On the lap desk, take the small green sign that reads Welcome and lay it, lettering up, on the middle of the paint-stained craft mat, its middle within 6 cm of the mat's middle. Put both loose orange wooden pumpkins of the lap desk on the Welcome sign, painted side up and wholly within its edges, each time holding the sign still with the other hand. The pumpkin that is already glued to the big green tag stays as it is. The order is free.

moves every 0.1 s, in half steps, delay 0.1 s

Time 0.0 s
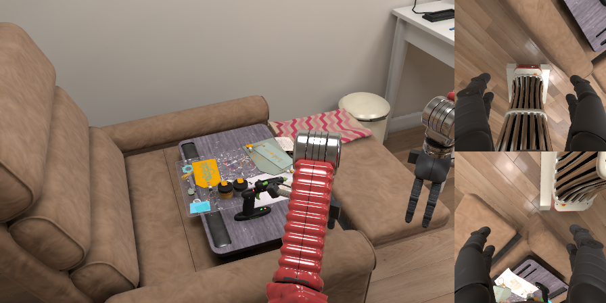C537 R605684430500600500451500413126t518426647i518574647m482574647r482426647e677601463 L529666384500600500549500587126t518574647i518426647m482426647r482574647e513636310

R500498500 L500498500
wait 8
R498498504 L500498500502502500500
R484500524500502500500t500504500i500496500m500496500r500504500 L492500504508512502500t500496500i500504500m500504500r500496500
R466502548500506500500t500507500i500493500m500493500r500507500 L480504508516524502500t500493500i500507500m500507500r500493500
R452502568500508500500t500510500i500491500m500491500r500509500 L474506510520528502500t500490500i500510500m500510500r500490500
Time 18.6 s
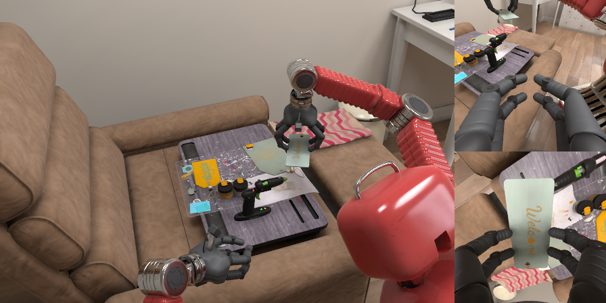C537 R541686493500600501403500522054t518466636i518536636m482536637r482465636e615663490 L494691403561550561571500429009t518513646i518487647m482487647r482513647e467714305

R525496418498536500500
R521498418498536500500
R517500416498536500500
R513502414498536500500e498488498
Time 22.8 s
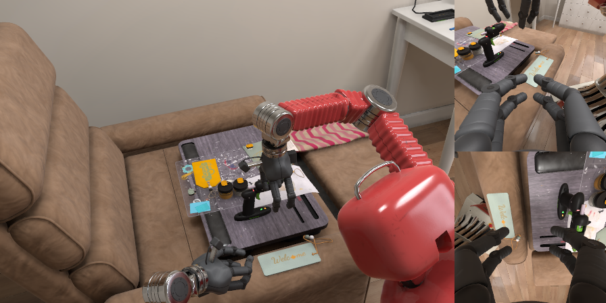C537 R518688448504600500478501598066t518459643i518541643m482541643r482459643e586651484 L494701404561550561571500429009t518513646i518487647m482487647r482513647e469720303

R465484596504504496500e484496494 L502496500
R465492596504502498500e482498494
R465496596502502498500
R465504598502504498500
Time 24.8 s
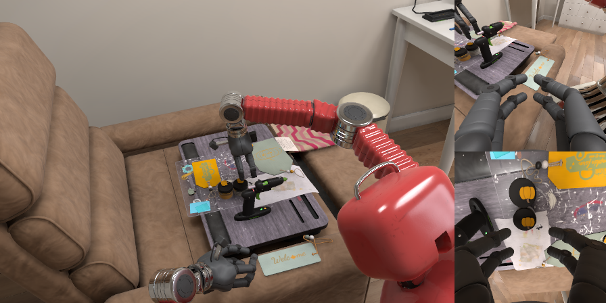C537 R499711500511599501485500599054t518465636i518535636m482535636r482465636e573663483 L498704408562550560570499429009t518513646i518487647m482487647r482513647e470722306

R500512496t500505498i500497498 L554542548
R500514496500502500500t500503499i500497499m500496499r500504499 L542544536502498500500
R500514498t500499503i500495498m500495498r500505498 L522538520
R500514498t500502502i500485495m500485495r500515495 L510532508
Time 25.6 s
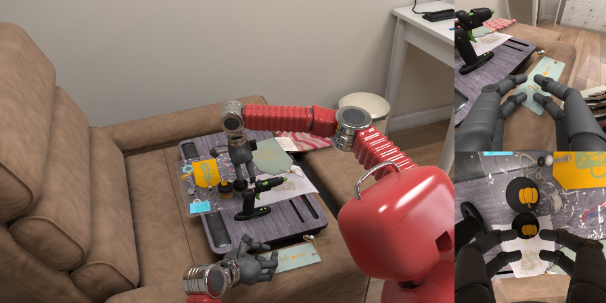C537 R499718499511599501487500599032t518474631i518523630m482523630r482477629e573666484 L510717419562549562571501429009t518513646i518487647m482487647r482513647e476730313

R500506500i500501500
R500506500 Lr500500499
R500504500
R500502498
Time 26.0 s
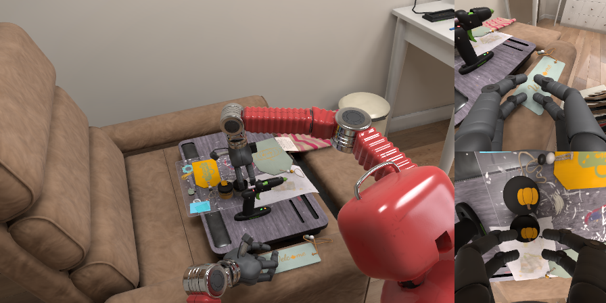C537 R499720499511599501486500599035t518474631i518526631m482526631r482474630e573667484 L510717419561550561571501429009t518513646i518487647m482487646r482513646e476730313

Lm500500501
R502498500 Lr500500501
hold
Lm500499501
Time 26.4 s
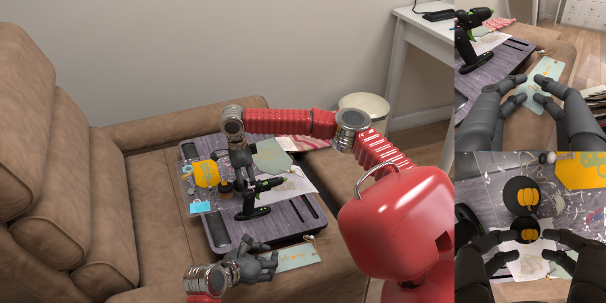C537 R499721499511599501486500599035t518474631i518526631m482526631r482474630e573667484 L510717419561550562571501429009t518513646i518487647m482488646r482513646e476730313

Rt500502500i500498500m500498500r500502500
R500496500t500506500i500495500m500495500r500505500
Rt500509500i500491500m500491500r500508500
Rt500503500i500495500m500495500r500505500
Rt500501500i500495500m500495500r500505500 Lr500501500
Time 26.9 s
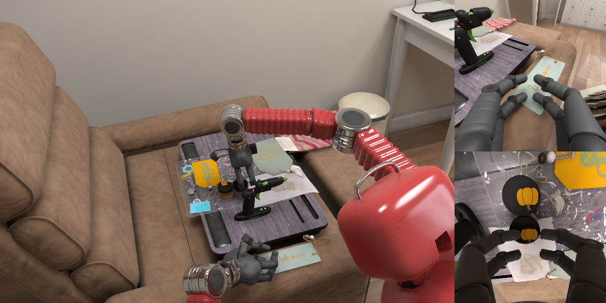C537 R499721499511599501486500599025t518480631i518521631m482521631r482479630e573667484 L510717419561550561570501429009t518513646i518487647m482488647r482513646e476730313

Rt500496500i500499500m500499500r500501500 Lm500498500r500501500
Rt500500499i500496498m500496498r500503499 Lr500501501
Ri500496498
Rt500503499i500495498m500495498r500504498
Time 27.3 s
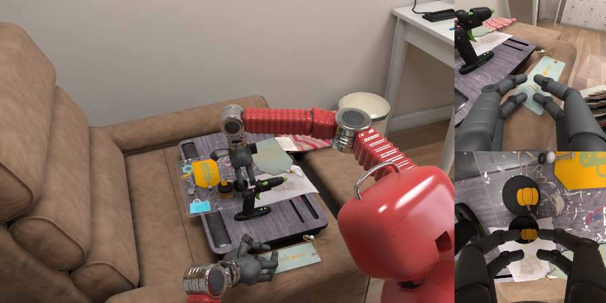C537 R499721499511599501486500599023t518479630i518518631m482517630r482482630e573667484 L510717419561550561570501429009t518513646i518487647m482487646r482513646e476730313

Rt500503499i500496499r500504499
Rt500503499i500496499 Lm500499501r500502501
Rt500503499m500498500r500502500
R500496500t500504499i500495499
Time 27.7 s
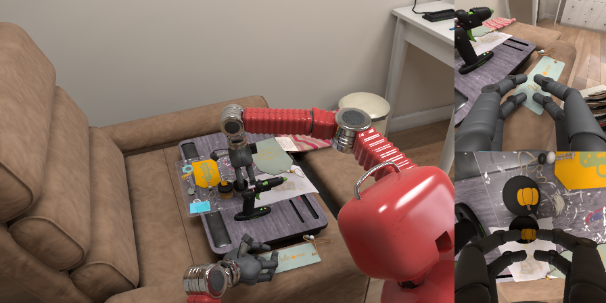C537 R499720499511599501486500599020t518480630i518516630m482512628r482487629e573667484 L510717419561550561570501429009t518513646i518487647m482487647r482512646e476730313

R500490500r500501500
R502484500t500503499 L500504500
R502476498 Lr500502501
R500472498
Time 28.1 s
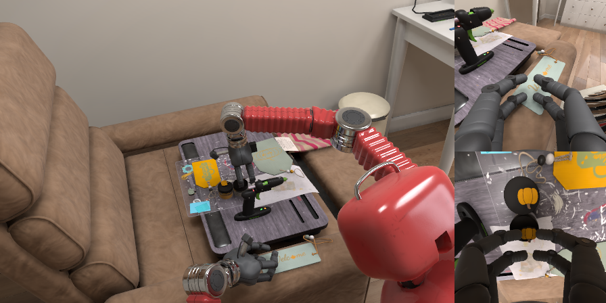C537 R499718499511599501486500599019t518481630i518516631m482511629r482488629e573667484 L510717419561550561571501429009t518513646i518487647m482487647r482513647e476730313

R500480500e500484496
Re500490498
R500496500 Lm500498501
Lr500502501
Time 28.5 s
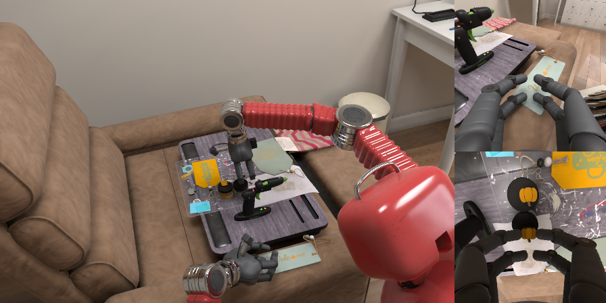C537 R499715499511599501486500599019t518481631i518516631m482511629r482488629e573664484 L510717419561550561571501429009t518513646i518487647m482487647r482513647e476730313

R502492500
R502470498
R502442494
R504418490
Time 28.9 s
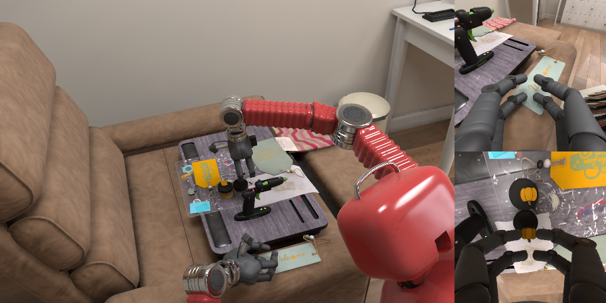C537 R499711499511599501486500599019t518481631i518516631m482511629r482488629e573663483 L510717419561550561571501429009t518513646i518487647m482487647r482513647e476730313

R508406484
R514402468500498500500e506454492 Lm500497501
R522414450500496500500e518460494
R531438428500496500500e526472502
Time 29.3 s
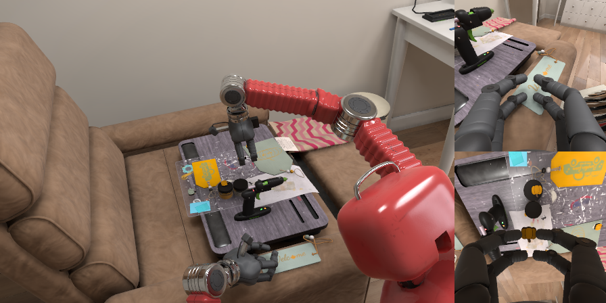C537 R501691493510599502485500599019t518481631i518516631m482511629r482488629e573655481 L510717419561550561571501429009t518513646i518487647m482487647r482513647e476729313

R537460412500496500500e532486508
R541478404500496500500e534488508
R541494402498496498500 Lm500497500
R541500400498496498500
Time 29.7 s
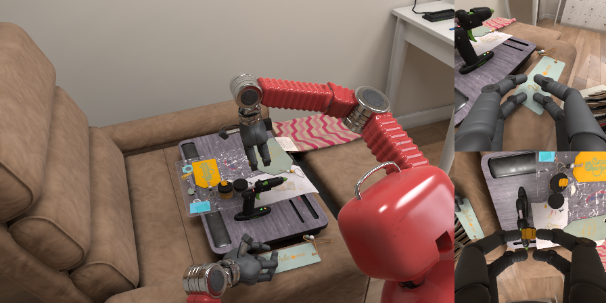C537 R509684474510599503482499598019t518481631i518516631m482511629r482488629e580650482 L510717419561550561571501429009t518513646i518487647m482487647r482513647e476730313

R543504400498496500500 Lr500503501
R541516404
R539528406498496500500 Lm500500501
R537542408e502504502
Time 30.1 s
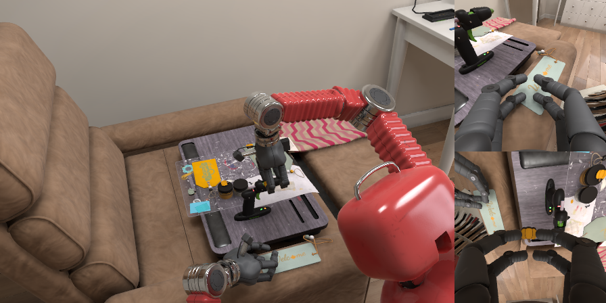C537 R518687453510599503479499598019t518481631i518516631m482511629r482488629e584650484 L510717419561550561570501429009t518513646i518487647m482485646r482513647e476730313

R537552414498496498500e496508502
R533566422e492514504
R529574428498496500500e484520502
R524580440e484524504 Lm500501500r500502501
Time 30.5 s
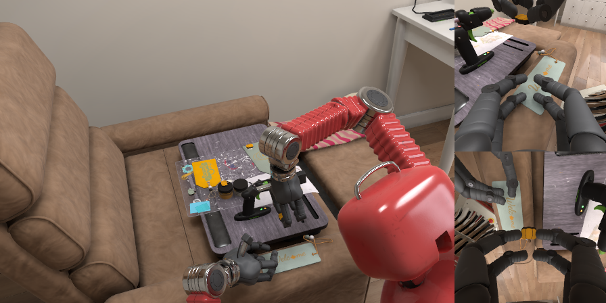C537 R526700435510599504477499597019t518481631i518516631m482511629r482488629e583652484 L510717419561550561571501429009t518513646i518487647m482486647r482513647e476729313

R520584450
R516576466
R508564482
R504550492498500500500
